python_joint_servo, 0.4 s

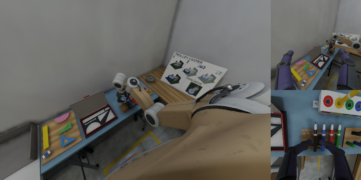R joints 30 -4 -1 83 -38 -108 127, 471 -238 947, 15 -14 -98, 3 -99 14, 20, tips 0 -18 146, 0 18 147. L joints -24 43 52 130 -59 30 158, 329 311 1227, 62 -78 -7, -78 -62 8, 126, tips 0 75 146, 0 -74 147. Torso joints 628. Base. Head -37 46. Camera 79 -46 1499, 56 -42 -72, -60 -80 0
right.servo_j([0.525, -0.065, -0.021, 1.445, -0.670, -1.879, 2.212])
right.gripper.move(0.020)
right.move_thumb(0.000, -0.018, 0.146)
right.move_index(0.000, 0.018, 0.147)
left.servo_j([-0.418, 0.743, 0.914, 2.277, -1.037, 0.528, 2.749])
left.gripper.move(0.126)
left.move_thumb(0.000, 0.075, 0.146)
left.move_index(0.000, -0.074, 0.147)
torso.move(0.628)
base.move(0.000, 0.000, 0.000)
head.move(-0.641, 0.802)

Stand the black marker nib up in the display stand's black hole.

right.servo_j([0.610, -0.063, -0.043, 1.246, -0.629, -1.891, 2.202])
right.move_index(0.000, 0.017, 0.146)
left.servo_j([-0.419, 0.742, 0.916, 2.277, -1.037, 0.530, 2.749])
head.move(-0.640, 0.799)
